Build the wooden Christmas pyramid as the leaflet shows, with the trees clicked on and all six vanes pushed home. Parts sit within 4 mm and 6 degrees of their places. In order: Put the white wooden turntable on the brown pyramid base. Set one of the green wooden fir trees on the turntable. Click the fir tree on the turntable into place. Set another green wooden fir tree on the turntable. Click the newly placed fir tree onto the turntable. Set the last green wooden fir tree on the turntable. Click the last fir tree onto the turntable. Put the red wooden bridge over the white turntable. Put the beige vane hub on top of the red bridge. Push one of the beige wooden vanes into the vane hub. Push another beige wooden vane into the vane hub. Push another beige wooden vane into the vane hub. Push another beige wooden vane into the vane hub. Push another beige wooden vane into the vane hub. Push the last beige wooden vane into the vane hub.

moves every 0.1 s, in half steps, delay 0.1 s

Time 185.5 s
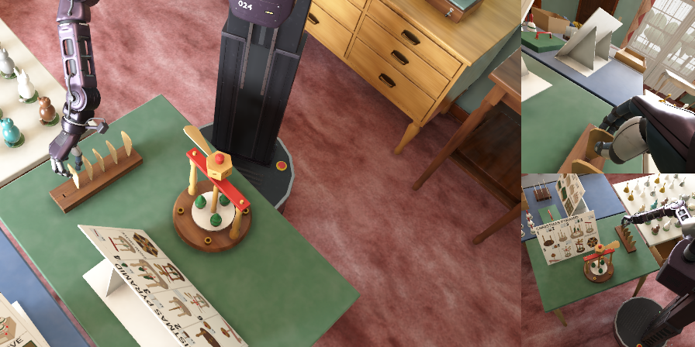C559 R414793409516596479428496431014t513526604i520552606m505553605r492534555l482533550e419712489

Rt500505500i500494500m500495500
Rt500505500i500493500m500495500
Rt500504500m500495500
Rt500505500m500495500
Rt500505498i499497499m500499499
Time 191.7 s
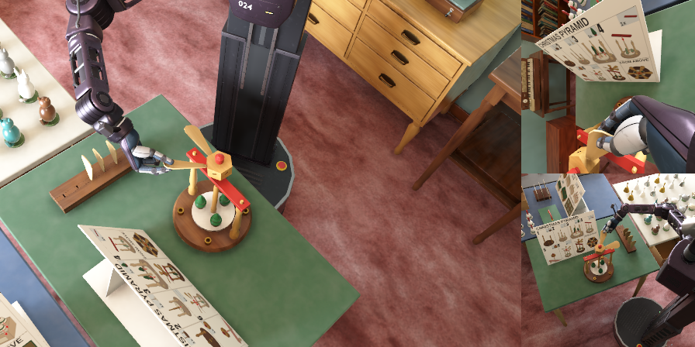C559 R478747391599506487488588453000t513533605i521544606m506545606r491535549l482534544e427716476

R502498529503514510500r500500501
R503498543505520515500
R505496553505522517500l500500501e464454546
R513494557508524519500e468452541
R517496556510524518500t501506498e475458535
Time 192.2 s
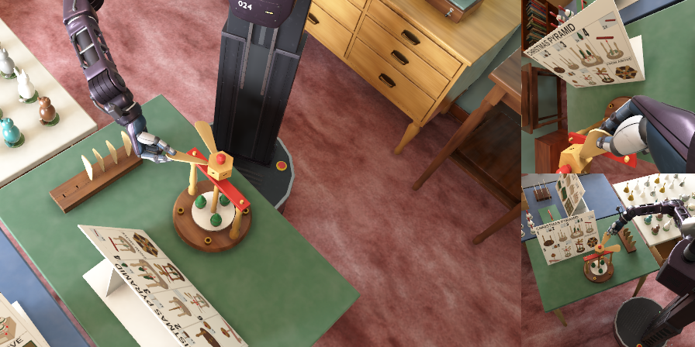C559 R479747400595517473473587459000t513533605i520544606m506545606r491535550l482534546e421710483

R523496554511526515500
R526496551513526515500
R531496547515526514500
R534498542516524512500
R532498536513522509500
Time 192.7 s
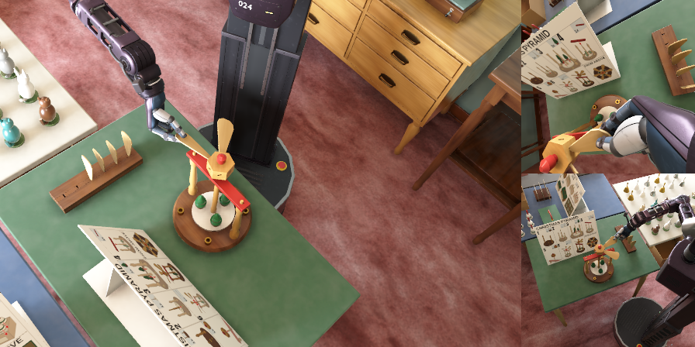C559 R484747412583533456454585476000t513532605i520544606m506545606r491535550l482534546e417704489

R527498527511518507500
R517498514507510504500
Rt500507498i500497499
hold
hold
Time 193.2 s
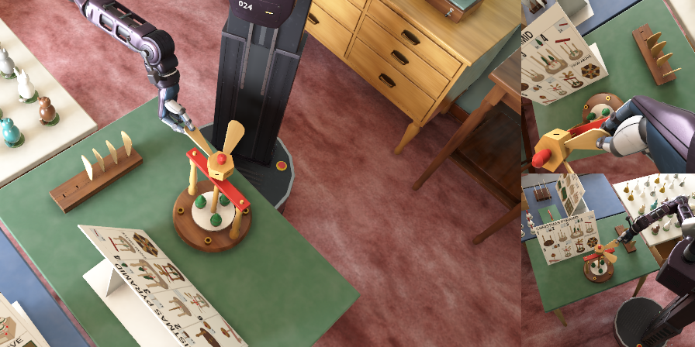C559 R488747417577539450449585487000t513532605i520543606m506545606r491535550l482534546e418705487

hold
hold
R504502501
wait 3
R502500499t500503499i499499499m500498499
Rt501500500i500499500m500499500
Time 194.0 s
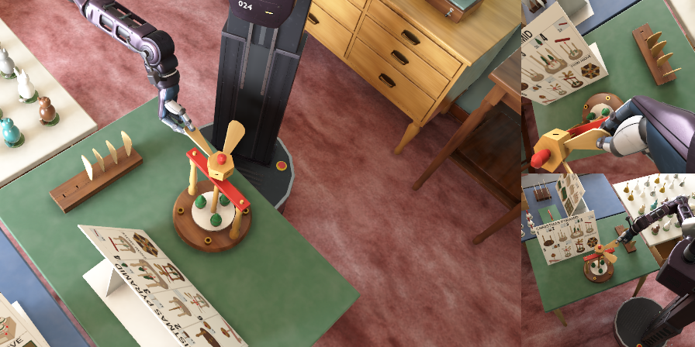C559 R488747417577539450449585487000t513532605i521543606m506545606r491535550l482534546e418705487

R501502498t500498500i500502500m500502500
Rt500499500i500501500
R502504499t500497500i500503500m500503500
R500502500t500501500i501502501m500501500
R500502500t500491499i500515499m500508500r500500502l500500501
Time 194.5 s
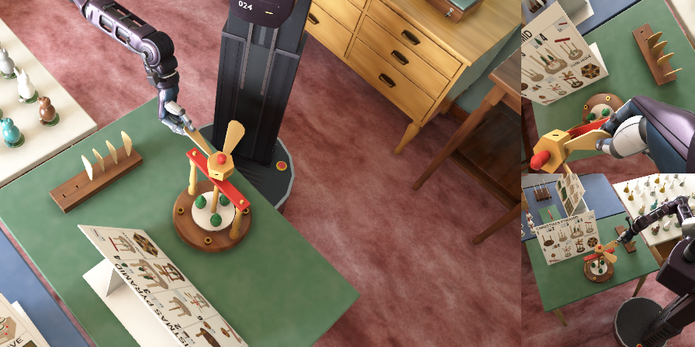C559 R488748416577539450449585487003t513530605i520543606m506547606r491535550l482534546e418705487

R496500501t500494500i500512500r500499503
R479490515i500511500r500499504l500500501
R456482526499500504500t500499500i500502500l500500501
R439488527498494515500l500500501
R432506516499486525500t500501499m500499499r500500501l500500501
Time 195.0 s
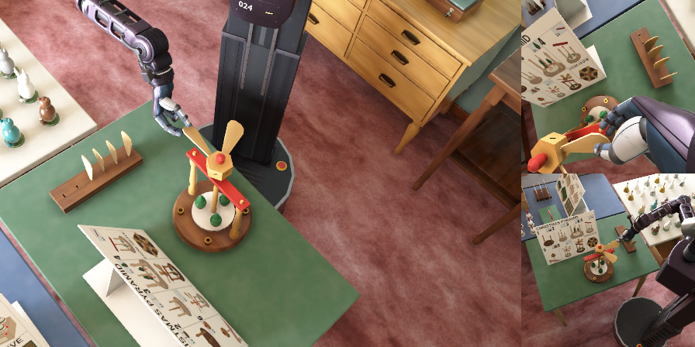C559 R483746419577540450448584487020t513523605i521556606m506555606r491534554l481534547e416703492

R436522503499482532500l500500501
R443530492500482534500t500501500r500500501
R448534488498482536500l501500501e499492498
R451534490498482536500
R449534490498482536500
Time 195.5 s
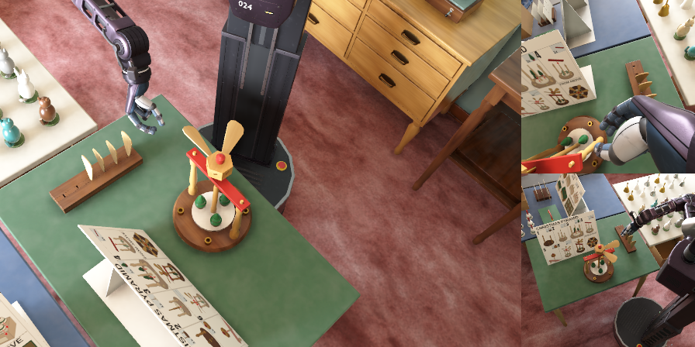C559 R467752420571558460431568477017t513525604i520555606m506554605r491534555l481534549e414700497

R450534492498482536500i500499500l500499501
R448536493498482534500
R448536493498480534500
R446538495498480534500
R444538496496480535500i500499500m500499501
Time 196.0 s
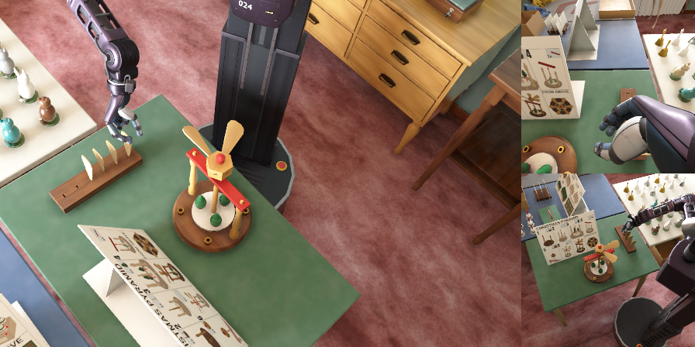C559 R453762418556577469418545463016t513525605i520554606m506554605r491534556l482533550e415700497

R441540499496480535500
R439540500498478534500
R440540501497478532500
R440542501497478532500t500501500
R438540502495478533500
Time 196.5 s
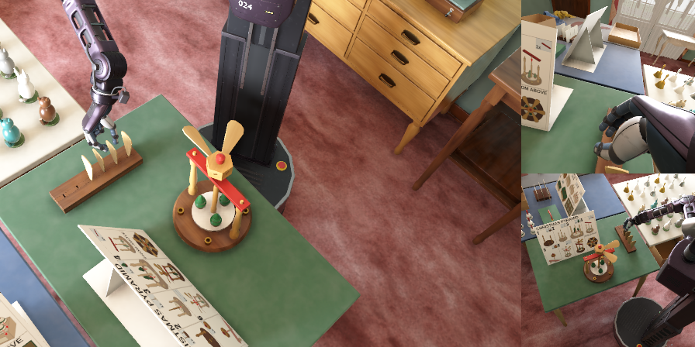C559 R437772418537590476418520447016t513525605i520553606m506553606r491534556l482533550e415703498

R440542501497478532500e501506502
R446540502496480528500
R458538500497484524500
R477524501498490515500
hold
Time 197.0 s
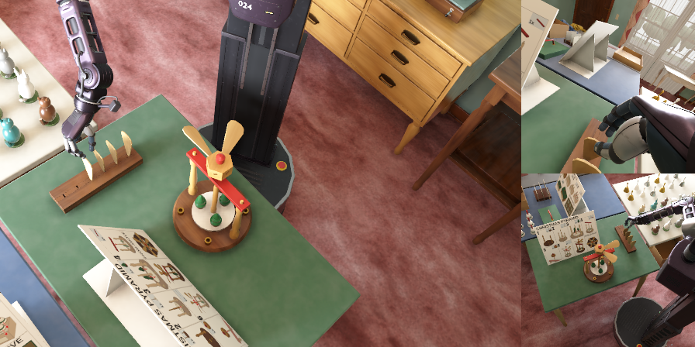C559 R422783418517596478426498432015t513526605i520553606m506553606r491534556l482533550e415705499

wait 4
R500498500
hold
hold
hold
R505520496
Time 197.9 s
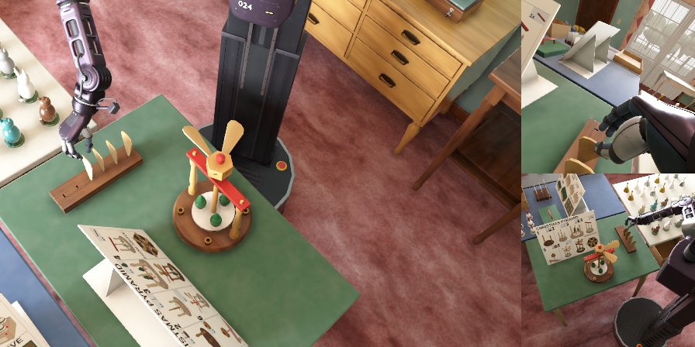C559 R420784418515596478428496431015t513526605i520553606m506553606r491534556l482533550e416706499

R506540494
R508546493
R506536494
R505520496500502500500
hold
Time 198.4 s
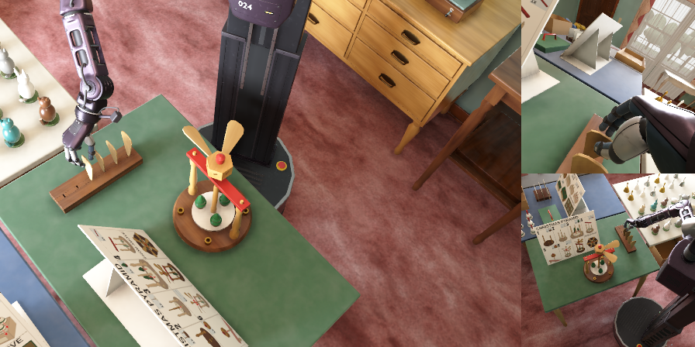C559 R421792417515596479428496431015t513526605i520553606m506553606r491534556l482533550e418711495

hold
Rt500505500i500493500m500494500
hold
Rt500505500i499493499m500494499
Rt500505500i499493499m500493499
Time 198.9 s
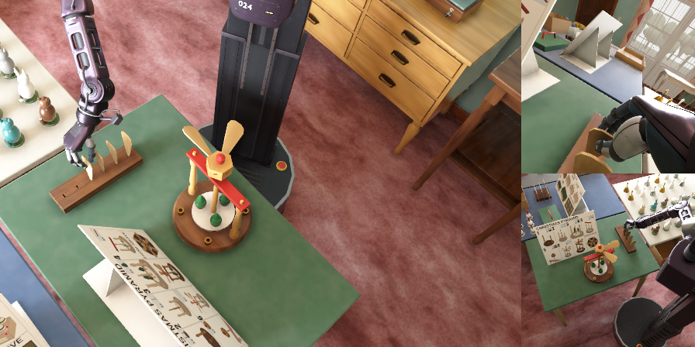C559 R422793417515596479427496432007t513529605i521548606m506549606r491534556l482533550e418712495

R502494501t499505500
R504472501t500503500i500497500m499498500
R511448495501502498500t500506498i499499499m499499499r500500499l501500500
R538444474505510490500t501511496i499497498m499497498r500500497l501500498e497472478
R567456453507516483500e509484447
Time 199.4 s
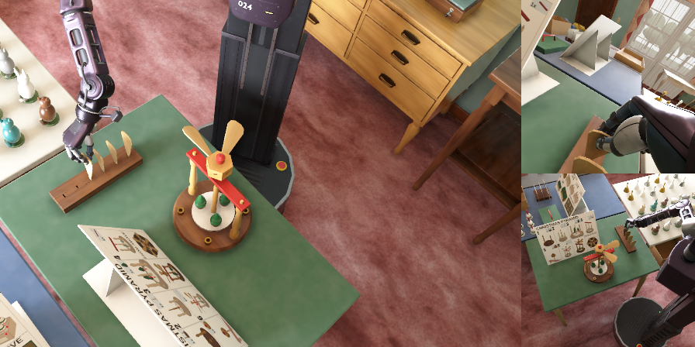C559 R422788416516596479427497432000t513531605i520544606m505545606r491534555l482533550e417709496

R585468437510520478500t501510496i499494498m500494497l501500498
R587474436511522476500r500500498l501500498
R586470438511520474500t501509497i498493498r500500498
R581468444510518472500
R573462453509512466500t501510497m499495498r500500498l500500498
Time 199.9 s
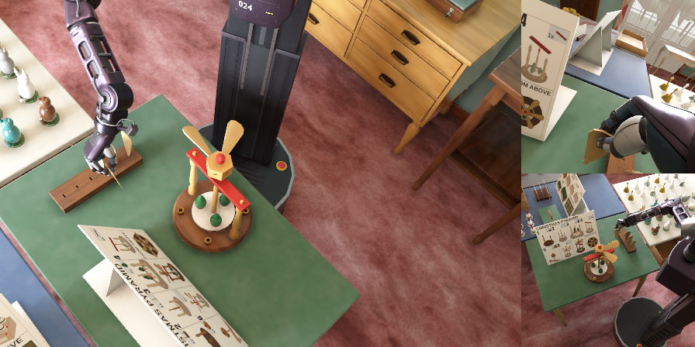C559 R442779402531594483418517445000t513533604i520544606m506544605r492534552l483533547e422708480

R566460461505508463500e516486464
R553458469503504461500
R543458477501500462500i499495498r500501498l500501498
R537460485501498462500
R532460488499496463500
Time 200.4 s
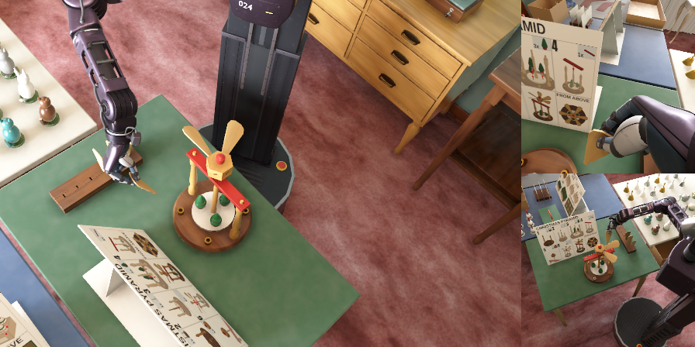C559 R457769393557581484424544452000t513532605i519543606m505544605r492534550l482533544e425705472

R529460491499494463500
R525460492497492463500r500501499l500501499
R524460495497492461500
R522462496497492461500
R522462497497492461500
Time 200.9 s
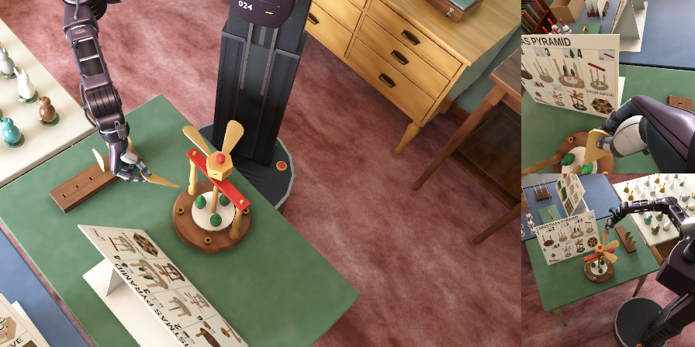C559 R465759390581558487445565448000t513532605i520543606m505544605r492535548l482535543e425706473

R524462497497492461500
R524462495497492463500
R524462495497492463500
R522464497496494466500
R518470499497496470500
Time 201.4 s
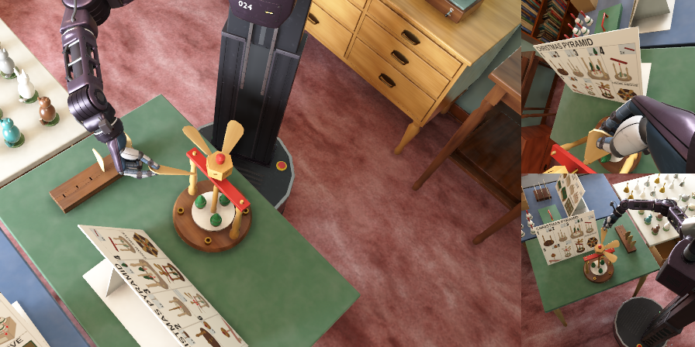C559 R471748389596528492473578444000t513532605i520543606m505544605r492535548l482535542e426710473

R513482500499496482500
hold
hold
hold
hold
hold
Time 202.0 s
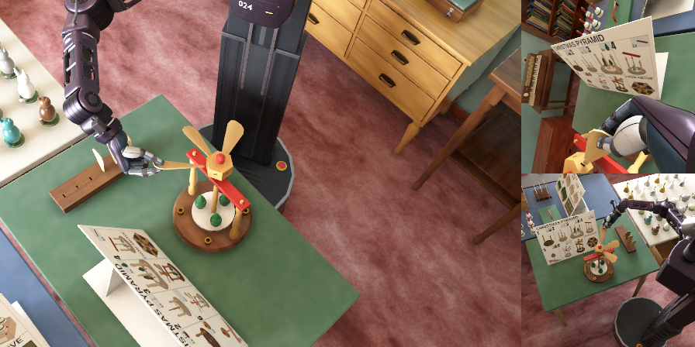C559 R473744389599514494485580442000t513532605i520543606m505544605r492535548l482535542e427713473

R503500503
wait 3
R504500501503502497500
R506502500505502494500
R509502502505502494500
R509500502
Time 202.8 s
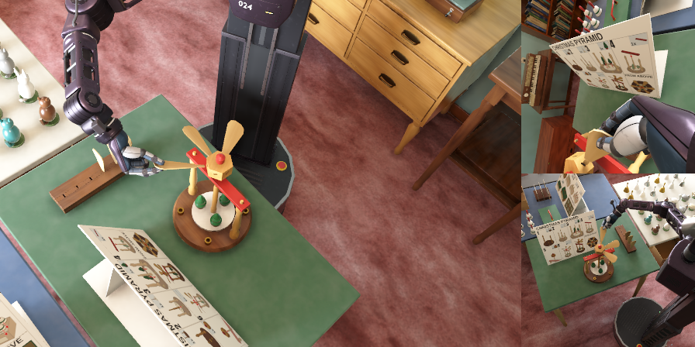C559 R473744389599512494486582444000t513532605i520543606m505544605r492535548l482535542e428713473

R511500503
R511500503
R511500503
R509500503
hold
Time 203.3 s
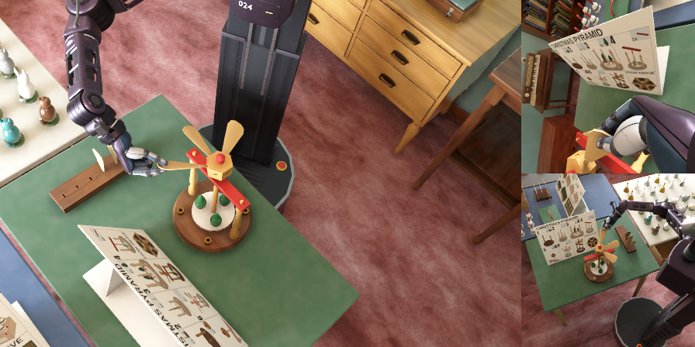C559 R475745389599511493487582445000t513532605i520543606m505544605r492535548l482535542e428714473

R505500503
hold
hold
hold
R505502503499500496500t501509497m500496498r500501499
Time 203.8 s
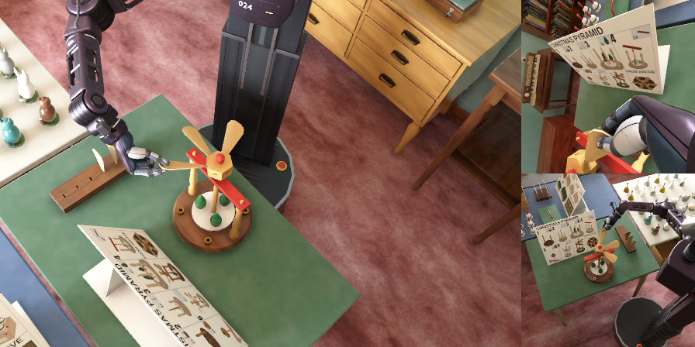C559 R476745389599511494487582445000t513532605i520543606m505544605r492535548l482535542e428714473

R509506503498500494500t501508497m500497498r500501500l500500501
R514506504t501508498i499496499r500500501
R516504504t501507498l500499502
R516502504m499497499r500499502e498496501
R514502506500502500500
